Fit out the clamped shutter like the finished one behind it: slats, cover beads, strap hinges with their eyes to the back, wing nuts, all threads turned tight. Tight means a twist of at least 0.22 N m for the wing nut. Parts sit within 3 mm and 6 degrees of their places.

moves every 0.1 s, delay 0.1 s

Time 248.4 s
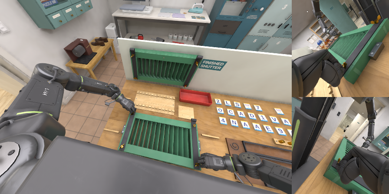C554 R568655248472596492406474523000t518537568i515538604m505536562r492534556l481532550e624558213 L469655326523597487419526553000t518463568i514460605m505463562r491466556l481468551e408562312

L500499499
hold
hold
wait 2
R499500498501494500500 L499500501500493500500e493503495
R498499497501487500500 L499500502500487500500
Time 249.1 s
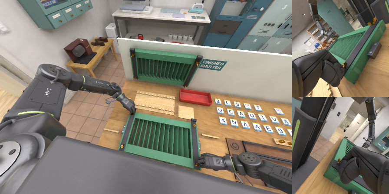C554 R568655248472596492406474523000t518537568i515538604m505536562r492534556l481532550e624558213 L470654327522597486421526556000t518463568i514460605m505463562r491466556l481468550e410563313

R498499498500482500500 L499500502500482500500e482505488
R499500499500480499500 L499500501500481500500
R499500500500480499500 L499500499501481500500
R499500500500480500500 L499499498501481500500
R499500500500481500500 L499499498501481500500
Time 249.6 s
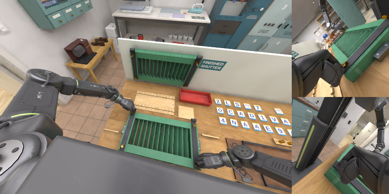C554 R568655248475596486403474497000t518537568i515538604m505536562r492534556l481532550e624561218 L470655328524597493409525533000t518463568i514460605m505463562r491466556l481468550e403564309

R499500500500481500500 L499499498500481499500
R499499500500481500500 L498500498500481499500
R498499500500480500500 L498500498500481499500
R498499500500480500500e498507521 L499499499500481500500
R498500500500480499500 L499500498500481500500
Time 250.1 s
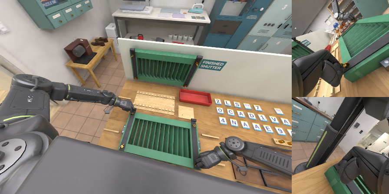C554 R568655248480596479409474469000t518537568i515538604m505536562r492534556l481532550e623565224 L469655327526597500404526506000t518463568i514460605m505463562r491466556l481468550e395565303

R499500500500481499500 L500499498500481500500
R498500499500482500500 L499500498500481500500
R495499495500487500500 L499499498501481500500
R492499492 L499499498501481500500
R491499493 L500499497501481500500
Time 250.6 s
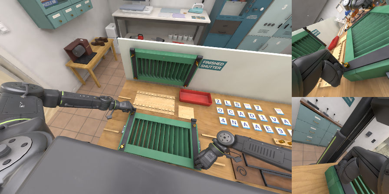C554 R567655247486596475420474446000t518537568i515538604m505536562r492534556l481532550e622567232 L469655327524597507406525478000t518463568i514460605m505463562r491466556l481468550e390567296

R491500496 L500499498500482500500
R493500500 L504499502500487500500
R495500502 L507499505
R497500502 L510499504
L509500501
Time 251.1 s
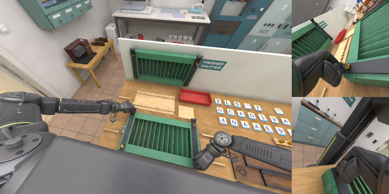C554 R564655246487596475420475446000t518537568i515538604m505536562r492534556l481532550e622568233 L471655328522597512412525460000t518463568i514460605m505463562r491466556l481468550e387572290

L507500497
L504500495
hold
hold
hold
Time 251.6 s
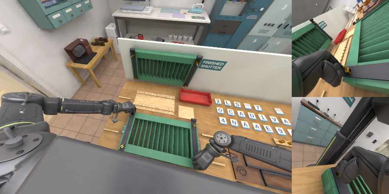C554 R564655246487596475420475446000t518537568i515538604m505536562r492534556l481532550e622569233 L473655328522597512412525460000t518463568i514460605m505463562r491466556l481468550e388573291

R498500500500501500500 L502499497
R497500501500503500500 L504499496
R497499501500510500500 L505499495500502499500
R498499501500517500500 L505499494500505499500
R499500501500522500500i500502501 L505499494500512500500
R499500502500524500500 L505499494500518500500
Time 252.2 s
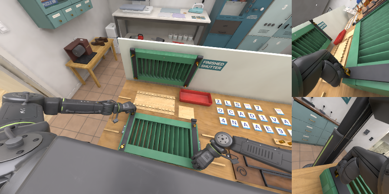C554 R563655247484596476415474454000t518537568i515538604m505536562r492534556l481532550e623568231 L474655327523597512412526461000t518463568i514460604m505463562r491466556l481468550e389573291

R499500503500524500500 L504499494500522500500
R499500503501524500500i499503501 L503500494500524500500
R499500504501524500500i499504501 L502499493500525500500
R499500505501525500500 L502500493500525500500
R500500506501525500500 L501500492499525500500
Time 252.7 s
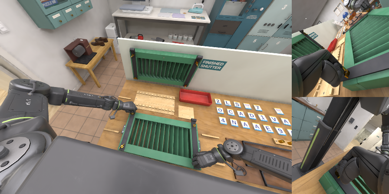C554 R562655248477596482404475487000t518537568i515538604m505536562r492534556l481532550e623564223 L475655326526596505404526490000t518463568i514460605m505463562r491466556l481468550e394566301

R501499506501525500500 L501500491499525501500
R502499506501524500500i498507502 L501500491499525501500
R502499507501524500500i498505501 L500500490500525500500e516499512
R502499507501524500500 L499500490500526500500e514503509
R503499507501523500500i498505502 L498500489499524500500e515504509
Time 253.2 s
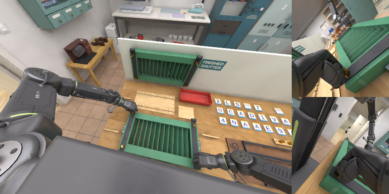C554 R561655249472596492406474523000t518537568i515538604m505536562r492534556l481532550e624561215 L475655325526597496407526524000t518463568i514459605m505463562r491466556l481468550e402563309

R503499507501516500500 L498500490499517501500e510502506
R504500506501509499500
Ri498507502
R503500506i498506502 L497501491499502500500i500502499
hold
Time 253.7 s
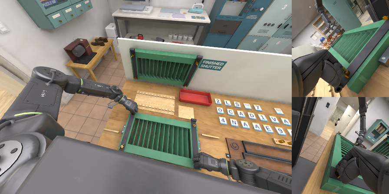C554 R562655250471596498413474542000t518537568i515538604m505536562r492534556l481532550e624559212 L476654324524597491414526544000t518463568i514459605m505463562r491466556l481468550e406564311

hold
R503500507i497507502 L501496495i501500500
Ri497508502 L503492498499500500500i500499500
R504500508501504500500i496509502 L503484499500495500500i500499500
R504500508501507500500 L502479499500490500500i500499500e484490492
L501483499500491500500i500498501e484494491
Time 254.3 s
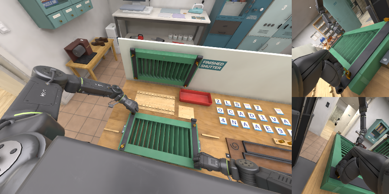C554 R562655250471596498414474543000t518537568i515538604m505536562r492534556l481532550e624559213 L476652325524597490413526543000t518463568i514459604m505463562r491466556l481468551e407563312

R504499509501504499500 Li500501500
Ri496509502 Li500501500
hold
Li500502500
Ri496510502
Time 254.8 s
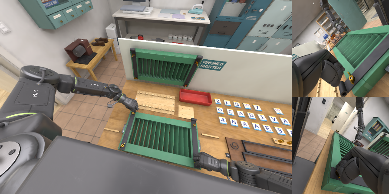C554 R562655251471596500416475548000t518537568i515538604m505536562r492534556l481532550e624559213 L477648325525597492410526536000t518463568i514459605m505463562r491466556l481468550e403561310

Li500501500
Ri496511502 L501501503
L502502505
hold
L502502504
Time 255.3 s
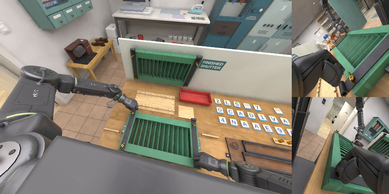C554 R562655251471596500416475548000t518537568i515539604m505536562r492534556l481532550e624559213 L477648325525597492410526536000t518463568i514460605m505463562r491466556l481468550e403561311

Ri496512503
hold
hold
R504500509
hold
R503500508
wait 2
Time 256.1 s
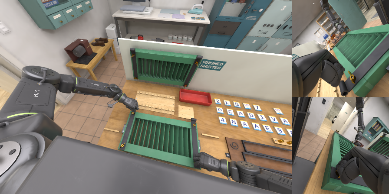C554 R562655251471596500416474548000t518537568i515540604m505536562r492534556l481532550e624558213 L477648326525597492410526536000t518463568i514460605m505463562r491466556l481468551e403562311

hold
hold
R503500509
R504500510
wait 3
R501498504i496510502 L498498492
